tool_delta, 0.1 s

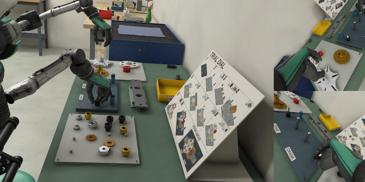R -113 474 971, -3 100 8, 86 -1 52, 20, tips 15 29 124, 24 63 126, 6 64 125, -10 43 56, -22 41 51. L -156 367 1438, 0 100 0, -93 0 37, 35, tips 15 -21 124, 23 -72 125, 6 -72 125, -10 -40 66, -21 -39 60. Base. Camera 505, 3 40 92, 100 -9 0

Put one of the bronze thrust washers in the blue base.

R502500477500500500506t500498500i500504500m500503500r500498506l501498505 L500500500500500500501t500500500i500500500m500500500r500500501l500500500 B500500500
